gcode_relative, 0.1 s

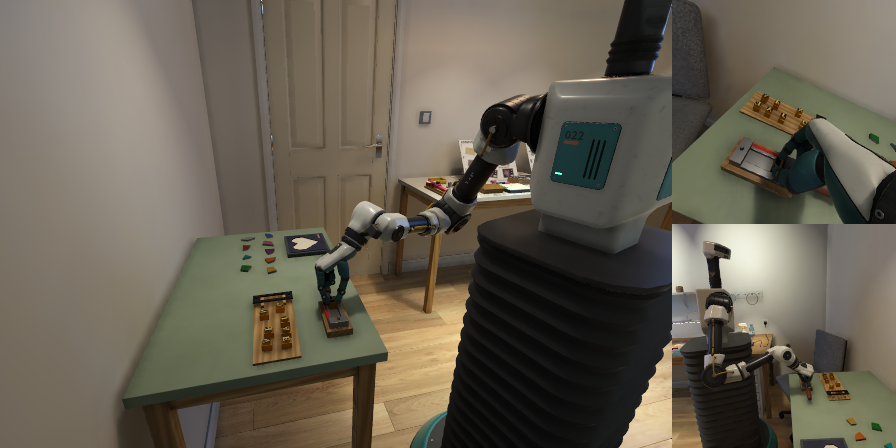R 411 -311 828, 11 27 -96, 95 -30 3, 4, tips 16 34 124, 16 60 125, 6 45 63, -10 43 56, -22 42 51. Camera 721 270 1280, -45 -82 -36, -88 48 0

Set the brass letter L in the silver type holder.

G91 G1 X-0.1 Y-0.5 Z-1.4 A0.0 B0.0 C0.0 S0.0
M100 (middle) 0.1 -0.6 1.2
M100 (little) 0.4 -1.0 0.3
